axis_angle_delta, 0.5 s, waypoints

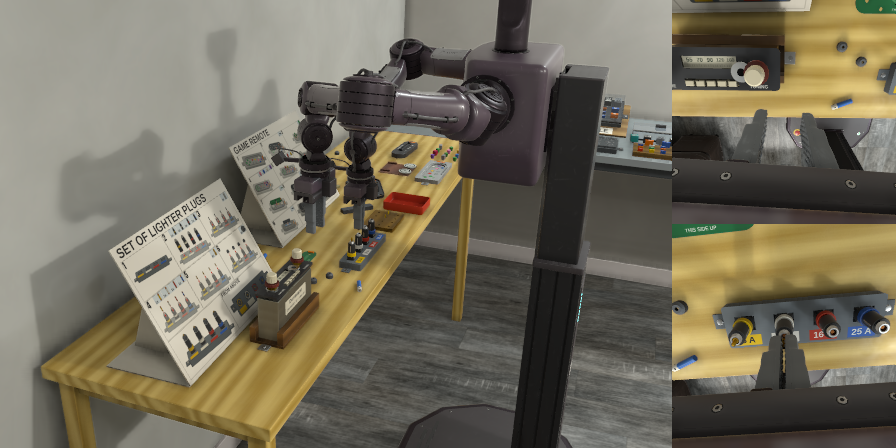R 405 -9 897, 0 0 -100, 2 -100 0, 2. L 400 278 1009, 0 0 -100, -6 -100 0, 32. Base. Camera -217 1651 1661, 35 -85 -40, -92 -39 1

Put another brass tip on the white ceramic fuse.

right position: 0.0 -0.1 -0.9; rotation: -0.49 -0.87 0.06 0.1; gripper: 0.0
left position: 0.0 0.1 0.0
base: 0.0 0.0 0.0
